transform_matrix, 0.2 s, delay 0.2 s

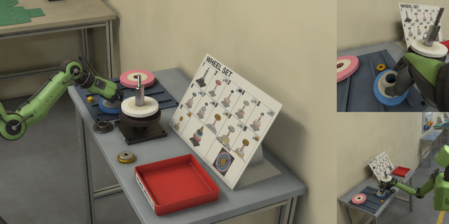R 636 -316 50, 47 26 -84, 48 -88 0, 33, tips 15 13 124, 15 78 125, 7 45 63, -10 42 56. Base. Camera -338 -1612 930, 61 62 -50, 72 -70 2
matrix: 0.737 0.482 0.474 0.636 0.404 -0.876 0.263 -0.316 0.542 -0.003 -0.840 0.050; gripper: 0.033; thumb: 0.015 0.013 0.124; index: 0.015 0.078 0.125; middle: 0.007 0.045 0.063; ring: -0.010 0.042 0.056
base: 0.000 0.000 0.000

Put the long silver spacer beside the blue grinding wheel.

matrix: 0.736 0.482 0.474 0.636 0.404 -0.876 0.263 -0.316 0.543 -0.002 -0.840 0.050; gripper: 0.039; thumb: 0.015 0.009 0.125; index: 0.015 0.082 0.125; ring: -0.010 0.041 0.056
